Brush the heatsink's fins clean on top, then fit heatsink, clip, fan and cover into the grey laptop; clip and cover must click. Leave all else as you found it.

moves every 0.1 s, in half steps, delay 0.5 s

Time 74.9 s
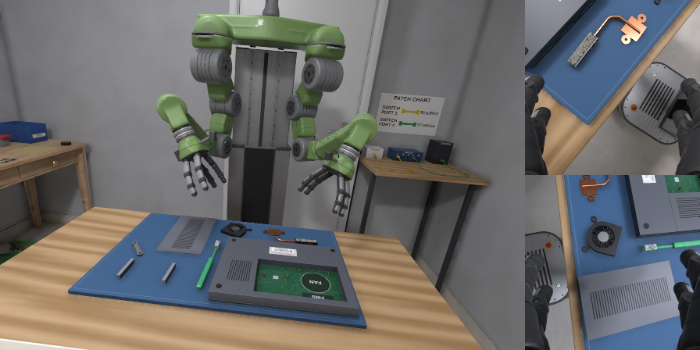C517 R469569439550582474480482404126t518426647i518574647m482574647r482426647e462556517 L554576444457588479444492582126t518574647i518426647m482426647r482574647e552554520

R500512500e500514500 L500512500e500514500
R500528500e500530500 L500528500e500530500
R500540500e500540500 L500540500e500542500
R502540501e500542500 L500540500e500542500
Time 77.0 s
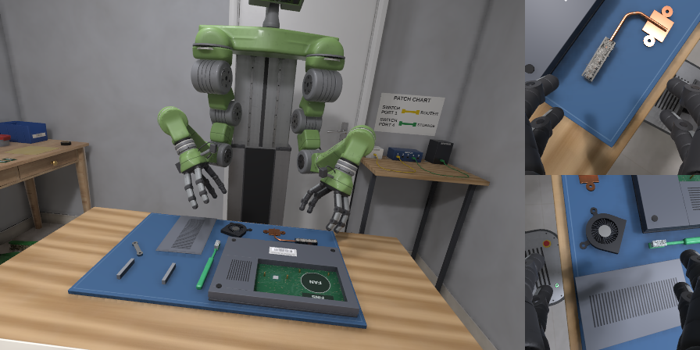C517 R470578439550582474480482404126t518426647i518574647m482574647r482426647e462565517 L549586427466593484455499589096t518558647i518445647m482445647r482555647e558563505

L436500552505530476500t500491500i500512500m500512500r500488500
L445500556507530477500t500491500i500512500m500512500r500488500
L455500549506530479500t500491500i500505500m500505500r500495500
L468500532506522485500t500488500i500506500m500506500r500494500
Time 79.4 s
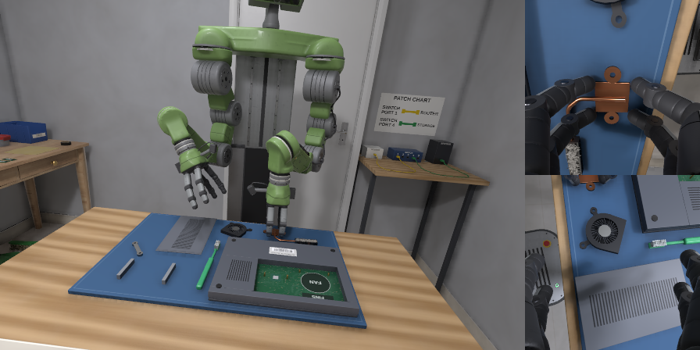C517 R470578439550582474480482404126t518426647i518574647m482574647r482426647e462565517 L520599435500600500501500600032t518524646i518476646m482476646r482524646e552558501

Lt500499500i500501500m500501500r500499500
Lt500493498i500511497m500511497r500490497
Lt500491497i500513496m500513496r500489496
Lt500492497i500513496m500513496r500488496
Lt500493498i500513496m500513496r500487496
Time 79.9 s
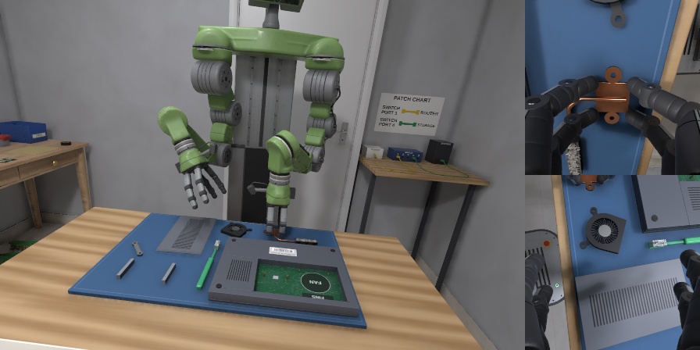C517 R470578439550582474480482404126t518426647i518574647m482574647r482426647e462565517 L520599435500600500501500600027t518521646i518478647m482478647r482521647e552558501

Lt500492497i500514495m500514495r500486495
Lt500491496i500515494m500515494r500484494
Lt500490496i500516494m500516494r500483494
Lt500489496i500518493m500518493r500482493
Lt500488495i500519492m500519492r500480492
Lt500487495i500520492m500520492r500479492
Lt500486495i500521491m500522491r500478491
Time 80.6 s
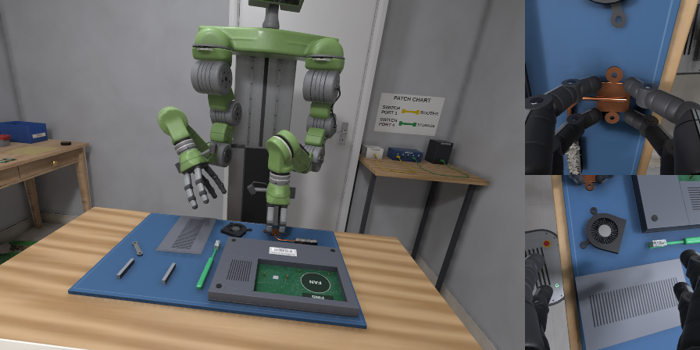C517 R470578439550582474480482404126t518426647i518574647m482574647r482426647e462565517 L520598435500600500501500600019t518517646i518482646m482481646r482520646e552558501

Lt500485494i500523490m500523490r500477490
Li500524489m500524489r500475489
Lt500484493i500525489m500525489r500474489
R500500500 Lt500483493i500526488m500526488r500473488
R497500490497494503500 Lt500482492i500527487m500528487r500472487
R494500478493484508500 Lt500481491i500529486m500529486r500471486
R489500459485470516500 Lt500480491i500530485m500530485r500469485
R486502443479460520500
R487500435476452523500 Lt500479489i500532483m500532483r500467483
R487500435475450524500 Lt500478489i500533482m500533482r500466482
R490500438475448524500
R493500443477448525500 Lt500476488i500535481m500535481r500464481
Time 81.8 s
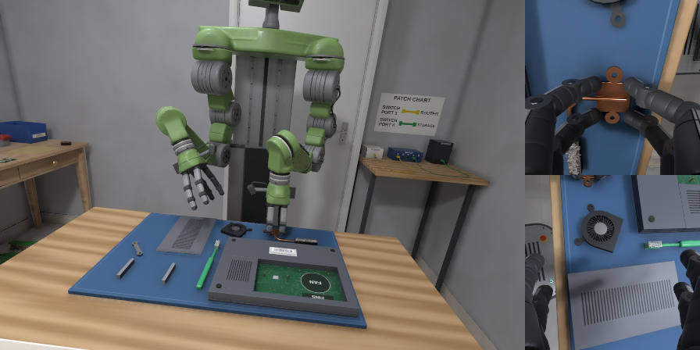C517 R468578434549584475492476403126t518426647i518574647m482574647r482426647e460564512 L520598435500600500501500600019t518517646i518482646m482481646r482520646e552558501

R497500449478446523500 Li500536480m500536480r500463480
R499500454478446523500 Lt500475487i500537479m500537479r500462479
R499500459478446523500 Lt500474486i500538478m500538478r500461478
R502500464480446522500 Lt500473486i500539477m500539477r500460477
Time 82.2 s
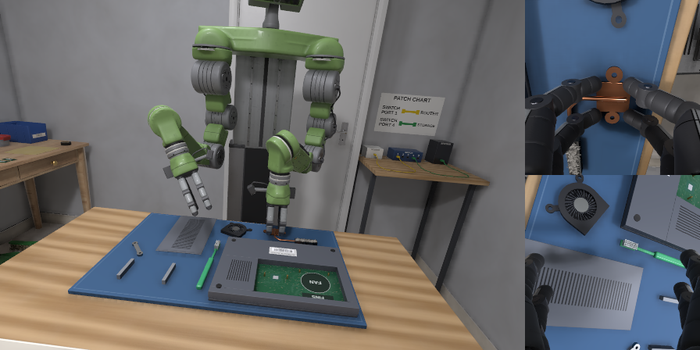C517 R465579419543588478535461415126t518426647i518574647m482574647r482426647e456562500 L520598435500600500501500600019t518517646i518482646m482481646r482520646e552558501

R504500469480444522500 Lt500472485i500540476m500540476r500459476
R503502475482444523500 Li500541475m500541475r500458475
R506500481483444521500 Lt500471484i500542474m500542474r500457474
R506500485485444522500 Lt500470483i500543473m500543473r500456473
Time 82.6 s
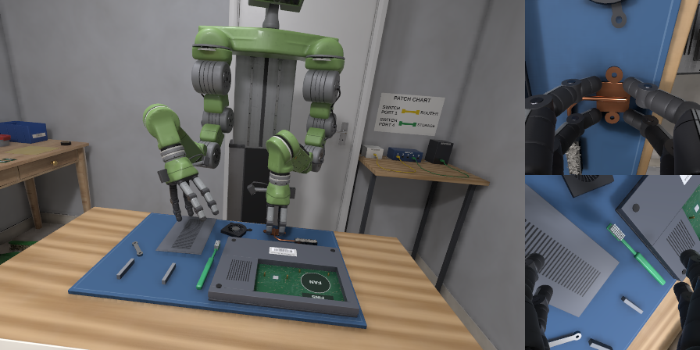C517 R465580409537591480571459442126t518426647i518574647m482574647r482426647e455559490 L520598435500600500501500600019t518517646i518482646m482481646r482520646e552558501

R506500490485442520500
R505502493485442520500
R505502498488442519500
R506500502490442520500
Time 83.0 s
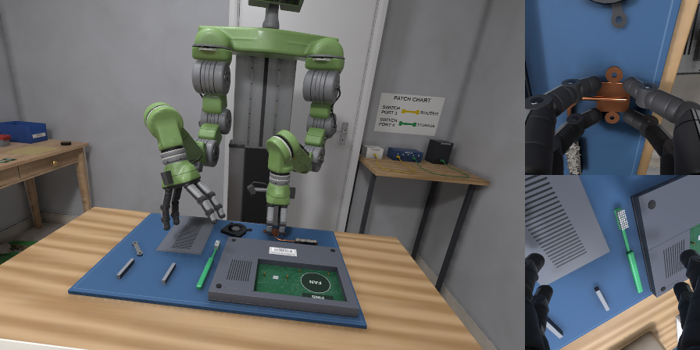C517 R466580404530594482592467481126t518426647i518574647m482574647r482426647e455555485 L520598435500600500501500600019t518517646i518482646m482481646r482520646e552558501

R505500504490440520500
R504502506490440520500
R504502506491440518500
R502502505493442517500
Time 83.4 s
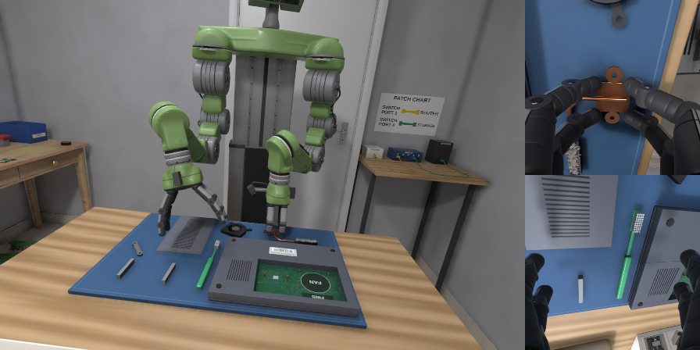C517 R466581403525596484596478518126t518426647i518574647m482574647r482426647e456552483 L520598435500600500501500600019t518517646i518482646m482481646r482520646e552558501

R500502504495440517500
R502502505495440517500
R500500504495440517500
R500502504496440516500
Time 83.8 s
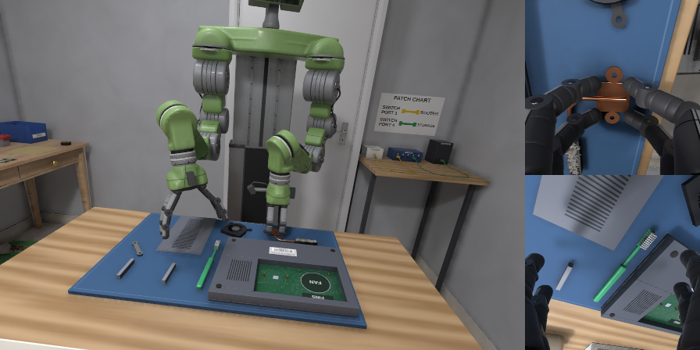C517 R467581404518598487581493558126t518426647i518574647m482574647r482426647e457549483 L520598435500600500501500600019t518517646i518482646m482481646r482520646e552558501

R499502502498440514500
R498502499500440515500
R498500495500438515500
R499502491500438515500e506490485
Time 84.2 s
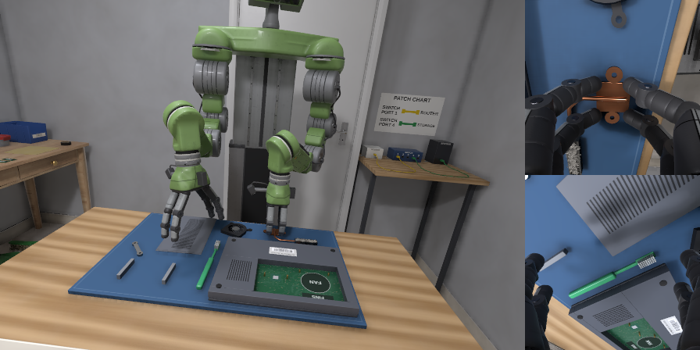C517 R467582404511599490549504587126t518426647i518574647m482574647r482426647e458546483 L520598435500600500501500600019t518517646i518482646m482481646r482520646e552558501

R500502489503438514500e506496481
R500502489503440514500e506492479
R499500487504440512500e506486481
R498500484506438513500e506488479
